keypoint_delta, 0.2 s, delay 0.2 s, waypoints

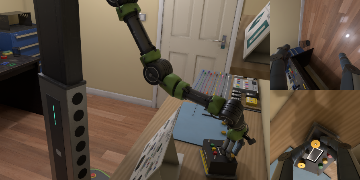R 436 671 858, -1 100 0, -86 -1 -51, 27, tips 0 -22 145, 12 22 147, -12 21 147. L -614 703 1833, 5 74 67, -11 67 -73, 126, tips 0 75 145, 12 -74 147, -12 -74 147. Base. Camera 1620, 1 41 91, 100 -3 0

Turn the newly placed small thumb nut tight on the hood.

R500500499479499510524500494t500505500i500494500m500495500 L500500501500500498501501499 B500500500
